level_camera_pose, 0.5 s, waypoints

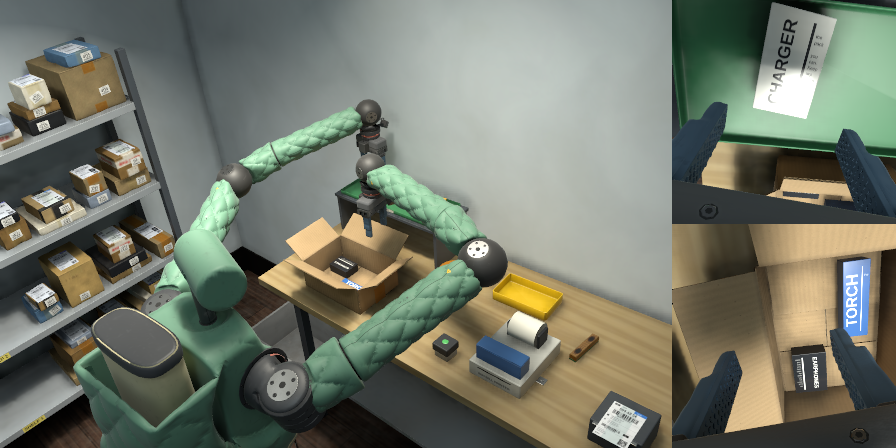R -5 1078 1622, 0 100 -1, -62 -1 -78, 66. L 7 1037 1938, 0 100 0, 62 0 -78, 81. Base. Camera 1305, -7 54 84, 99 12 0
R499769655500600499438499422066 L502759735500600500562500422081 B500500500

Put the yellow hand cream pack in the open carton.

R529760692500600500446500416066
